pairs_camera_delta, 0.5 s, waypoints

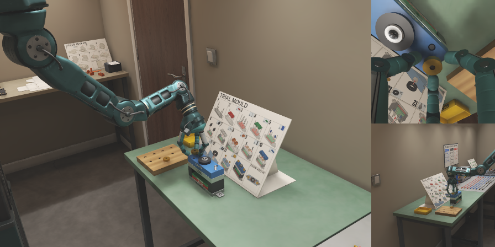R 35 105 1340, 6 92 39, -71 -23 66, 39, tips 0 -28 152, 24 14 152, -24 14 152. Base. Camera 746, -7 -92 -39

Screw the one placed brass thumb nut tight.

position x=+10 y=-6 z=+5 rotation rx=-1.0 ry=-21.4 rz=-9.2 grip=+1 thumb thumb_x=+0 thumb_y=+0 thumb_z=+0 index index_x=+0 index_y=+0 index_z=+0 middle middle_x=+0 middle_y=+0 middle_z=+0 | base forward=+0 left=+0 turn_left=+0.0
